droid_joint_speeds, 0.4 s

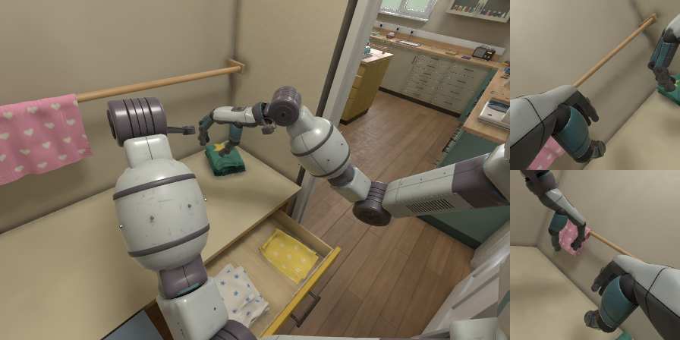R joints 37 15 -22 114 23 -75 14, 715 -33 1095, 30 21 -93, 88 33 36, 44, tips 21 26 153, 30 90 154, 6 91 154. L joints 42 14 -10 104 22 -78 -3, 797 163 1124, 34 -3 -94, -89 32 -33, 44, tips 21 -26 153, 30 -90 155, 6 -90 154. Torso joints 563. Base. Camera 226 414 1526, 46 -64 -61, -75 -65 12

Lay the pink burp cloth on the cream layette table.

[0.31, -0.09, -0.19, -0.21, -0.18, -0.03, 0.29, 0.63, 0.000, 0.000, 0.000, 0.000, 0.000, 0.000, 0.000, 0.000, 0.000, 0.15, 0.04, 0.05, -0.10, -0.04, -0.01, 0.02, 0.63, 0.000, 0.000, 0.000, 0.000, 0.000, 0.000, 0.000, 0.000, 0.000, 0.000, 0.000, 0.000, 0.000]
